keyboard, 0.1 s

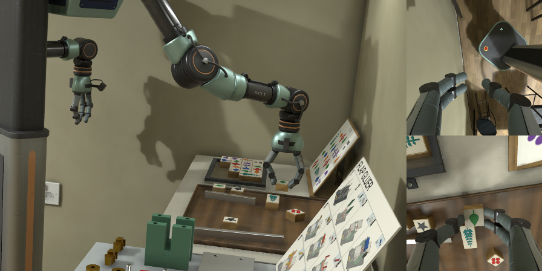R 272 499 1764, 0 100 0, 98 0 -21, 31, tips 0 -24 145, 12 23 146, -12 24 146. L -377 441 2119, -1 100 0, -25 0 -97, 25, tips 0 22 145, 12 -21 146, -12 -21 146. Base. Camera 560, 2 21 98, 100 -9 0

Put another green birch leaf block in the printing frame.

R> r1 w1 x15
